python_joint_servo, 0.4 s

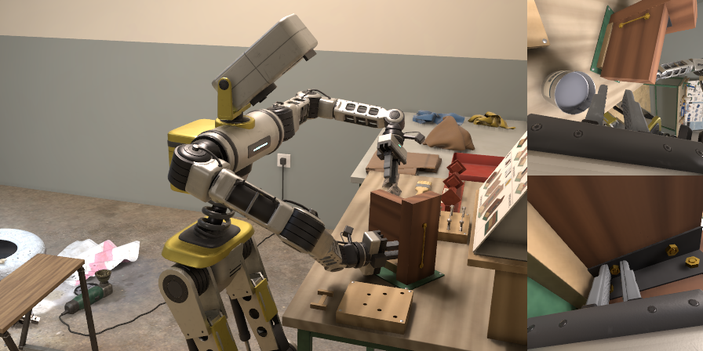R joints 71 0 -126 85 -44 -56 -128, 453 181 890, 66 75 -5, 17 -8 98, 16. L joints 98 102 -104 97 138 -78 -24, 336 406 1007, 21 -74 -64, -29 -67 68, 24. Torso joints 427. Base. Camera 880 -1400 1667, -45 83 -33, 88 47 0
right.servo_j([1.242, -0.002, -2.197, 1.485, -0.763, -0.977, -2.230])
right.gripper.move(0.016)
left.servo_j([1.713, 1.778, -1.814, 1.695, 2.411, -1.356, -0.425])
left.gripper.move(0.024)
torso.move(0.427)
base.move(0.000, 0.000, 0.000)

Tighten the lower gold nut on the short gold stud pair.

right.servo_j([1.243, 0.003, -2.188, 1.491, -0.753, -0.966, -2.222])
right.gripper.move(0.007)
